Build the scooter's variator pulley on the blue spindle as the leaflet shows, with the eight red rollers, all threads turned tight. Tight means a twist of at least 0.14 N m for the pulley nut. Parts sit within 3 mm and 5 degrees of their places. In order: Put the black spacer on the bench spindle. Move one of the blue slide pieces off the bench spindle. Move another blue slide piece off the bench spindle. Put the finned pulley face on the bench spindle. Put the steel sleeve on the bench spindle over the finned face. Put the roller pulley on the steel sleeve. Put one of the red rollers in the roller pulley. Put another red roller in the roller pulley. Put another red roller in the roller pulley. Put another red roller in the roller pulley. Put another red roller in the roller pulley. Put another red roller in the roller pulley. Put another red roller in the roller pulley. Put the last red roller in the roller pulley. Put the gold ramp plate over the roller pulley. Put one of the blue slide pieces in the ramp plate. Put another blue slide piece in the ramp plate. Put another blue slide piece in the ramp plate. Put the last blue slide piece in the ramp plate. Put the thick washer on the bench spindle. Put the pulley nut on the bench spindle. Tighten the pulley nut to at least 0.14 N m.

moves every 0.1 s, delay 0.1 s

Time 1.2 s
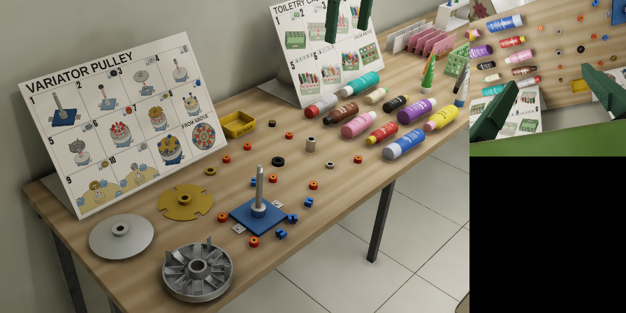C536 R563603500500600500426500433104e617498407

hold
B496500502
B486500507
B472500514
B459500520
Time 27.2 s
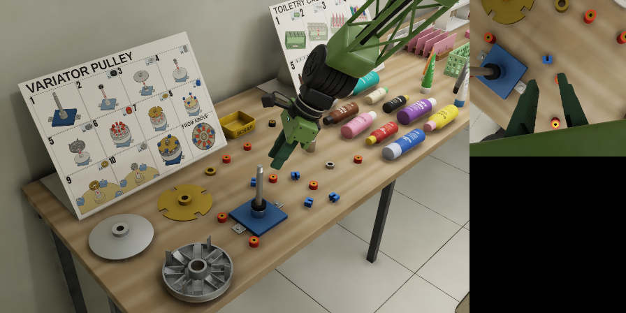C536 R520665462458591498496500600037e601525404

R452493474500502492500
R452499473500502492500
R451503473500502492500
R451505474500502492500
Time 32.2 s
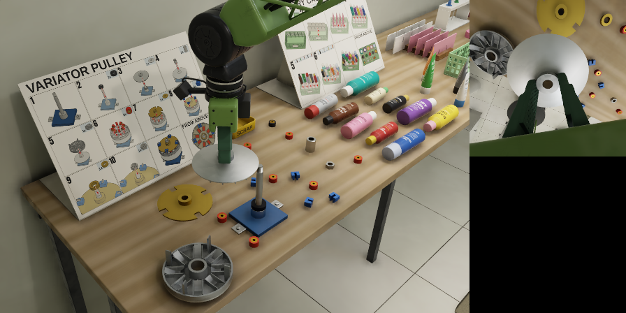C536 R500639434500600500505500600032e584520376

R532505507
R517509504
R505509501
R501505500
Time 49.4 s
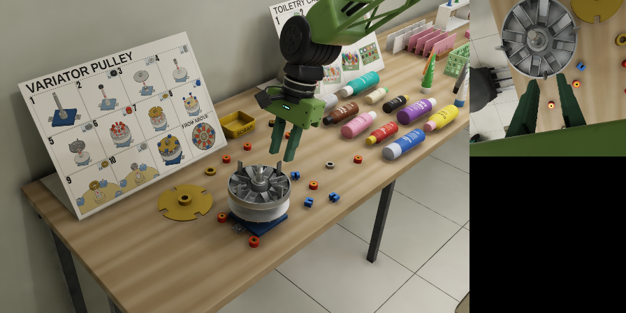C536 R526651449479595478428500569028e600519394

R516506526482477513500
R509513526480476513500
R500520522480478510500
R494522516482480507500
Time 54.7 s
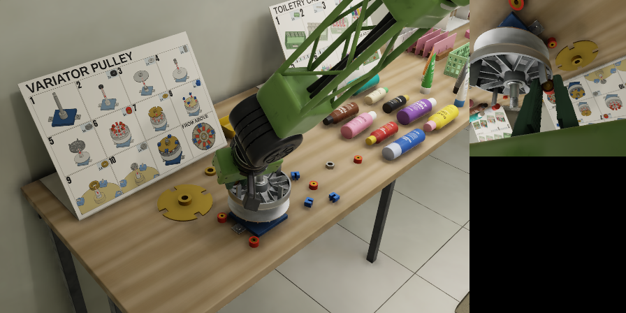C536 R501655433481584551406500465019e581515363

R500508500500500500512
R500504500
hold
hold
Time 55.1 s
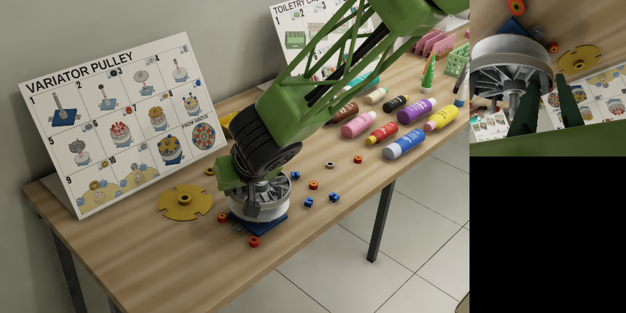C536 R502658433481584551406500465030e579517364

R500499500
R500492500
R501483498500501500500
R506481489502504501500
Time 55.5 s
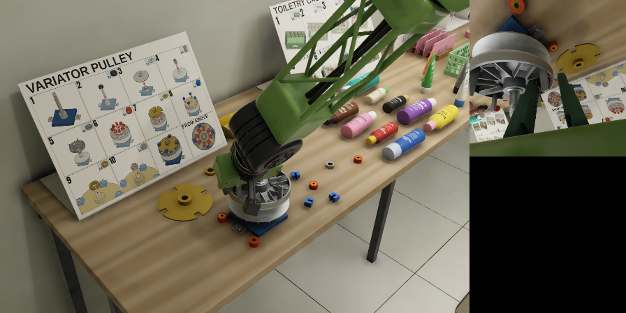C536 R502656433481584551406500466031e580517364

R511486480504507501497
R515497473505510501500
R517507470507513502500
R516520472508516501500
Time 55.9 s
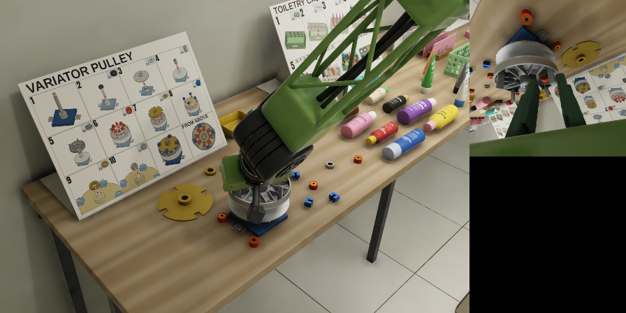C536 R507652424486580558403500477028e582512357

R512534479508517501500
R508542489508516500500
R504542498507513500500
R501533503504508500500
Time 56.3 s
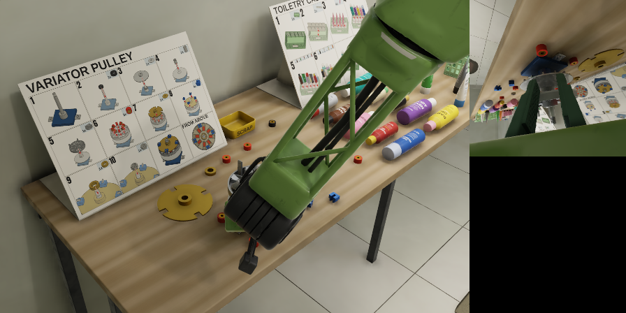C536 R511666417500573569400500500028e570520351

R501522504502504500500
R501512503
hold
hold
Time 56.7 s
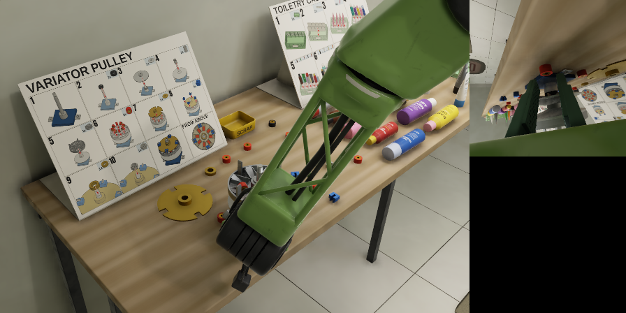C536 R512675418504571571400500505028e562529353

hold
hold
R500506503
R500511505
R500513506
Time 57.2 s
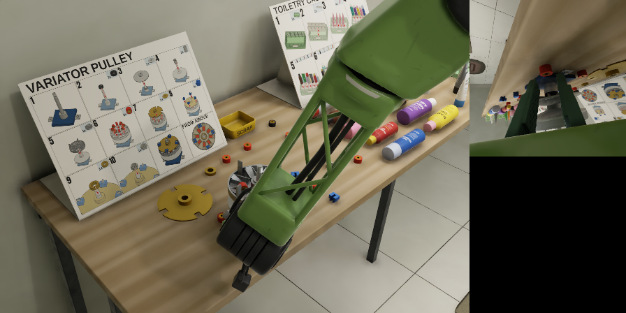C536 R512675419503571571400500505028e562530354

R500509504500500500482
R500506502
R500502501
hold
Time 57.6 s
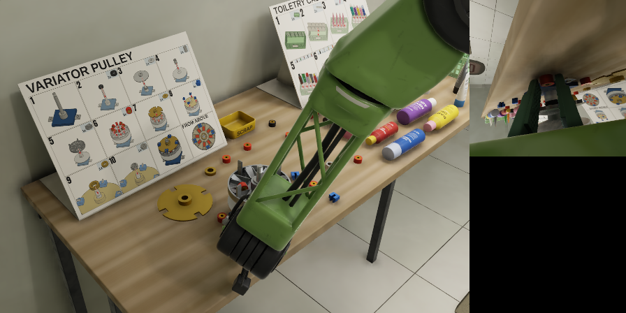C536 R512680420504571571400500505020e560533356

R500499500
R500492499
R501483496
R502477488499500500500
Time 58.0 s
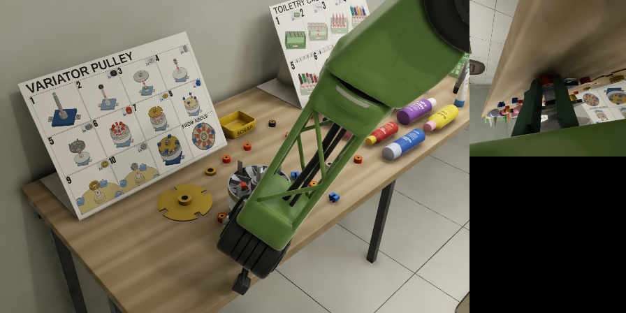C536 R512678420504571571400500505019e560532355

R502477480497498500500
R498478481491493499500
R493480487484488499500
R490484493482487499500
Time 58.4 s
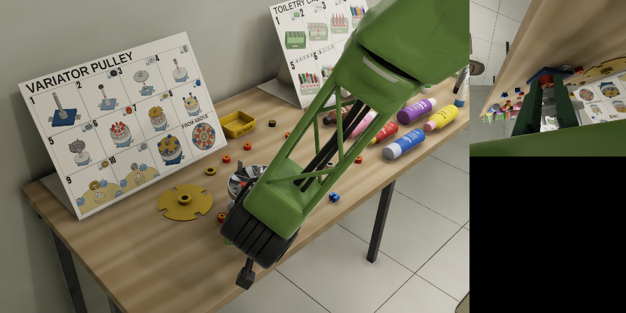C536 R512669414501575567400501501019e567523351

R490487496484489499500
R491491498486490499500
R492491499488491499500
R493492498489491498500
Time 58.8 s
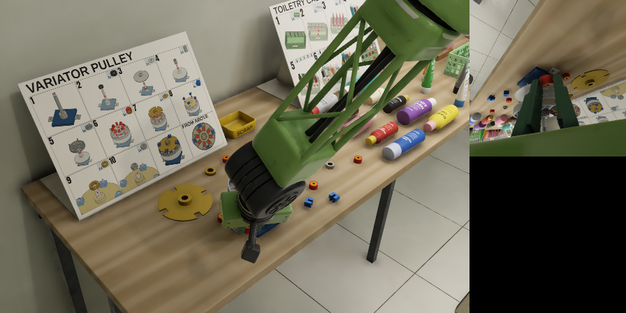C536 R508663411493588547401501484019e576515354

R493492498489491497500
R494492498490492497500
R494491498489492497500
R493491497488491496500
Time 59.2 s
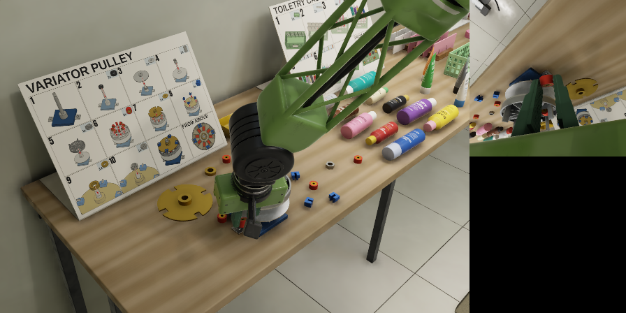C536 R505659411491594532404500472019e580514357

R493491498488490495500
R493491499486488494500
R494489499484486492500
R496489501481484490500
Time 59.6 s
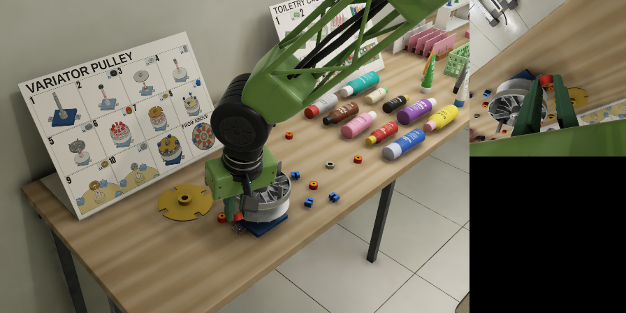C536 R502655410495599513409501458019e581515362

R498490504480482487500
R502491509479481485500
R506493512480481483500
R511496516481480481500
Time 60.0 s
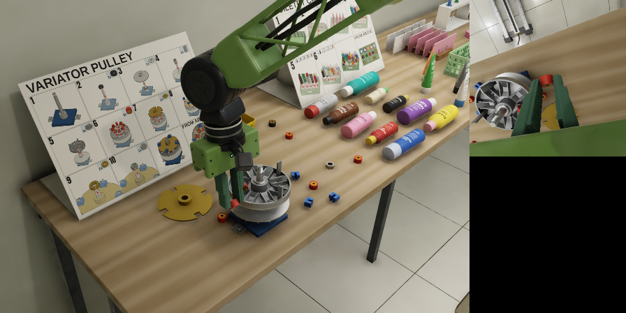C536 R501651411513598485423500436019e576524371

R515498520482479479500
R517500522484480477500
R517504521487482478500
R513507517491485482500
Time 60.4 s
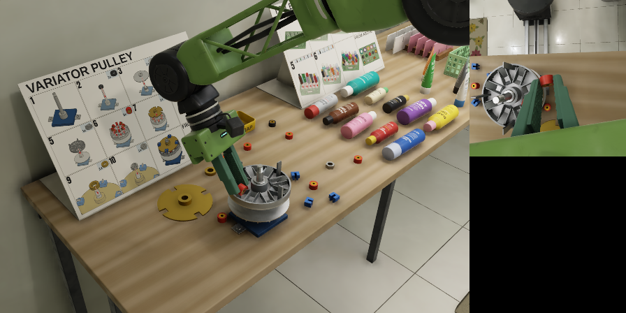C536 R507649419545583469445499417019e564544383

R508510511496491488500
R504510505499496494500
R502506501
hold
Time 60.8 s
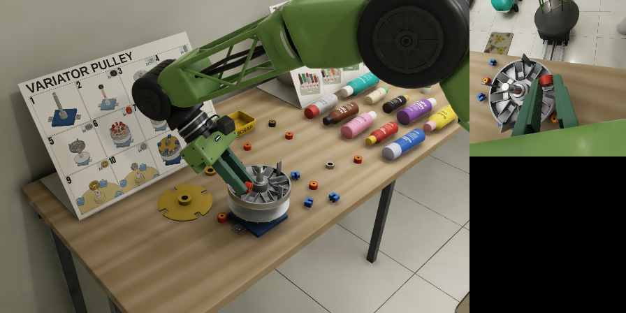C536 R510652424564571470457500410019e557557387

hold
hold
R501505500
R501510500500499500500
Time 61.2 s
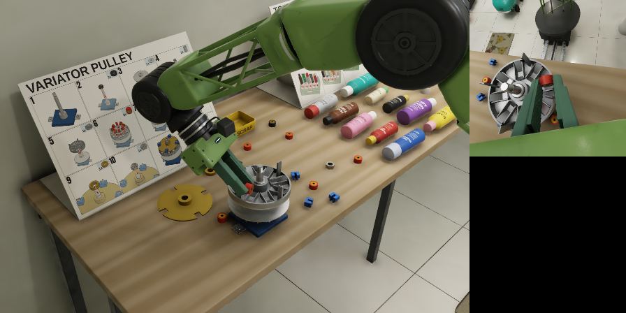C536 R510653424564571470458500409019e557557387

R500511501
R500509500500500500510
R500505500
hold
